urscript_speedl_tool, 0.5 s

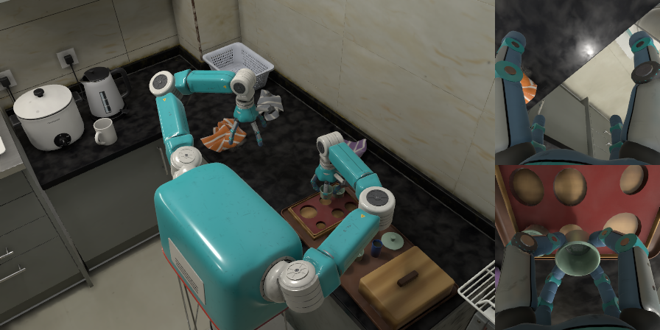R 197 1167 1079, -1 100 0, -97 -1 25, 39, tips 0 -26 123, 26 0 123, 0 27 123, -26 0 123. L -69 1017 1233, 0 100 1, 59 1 -81, 126, tips 0 73 123, 73 0 123, 0 -73 123, -73 0 123. Base. Camera 1259, -5 69 72, 100 7 0

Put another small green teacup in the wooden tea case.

speedl(in_tool([-0.028, 0.002, 0.054, 0.00, 0.00, 0.00]), a=5) # right
rq_move(206) # right
set_thumb([0.000, 0.000, 0.000]) # right
set_index([0.000, 0.000, 0.000]) # right
set_middle([0.000, 0.000, 0.000]) # right
set_ring([0.000, 0.000, 0.000]) # right
speedl(in_tool([0.000, 0.000, 0.000, 0.00, 0.00, 0.00]), a=5) # left
rq_move(0) # left
set_thumb([0.000, 0.000, 0.000]) # left
set_index([0.000, 0.000, 0.000]) # left
set_middle([0.000, 0.000, 0.000]) # left
set_ring([0.000, 0.000, 0.000]) # left
set_base([0.000, 0.000, 0.000])
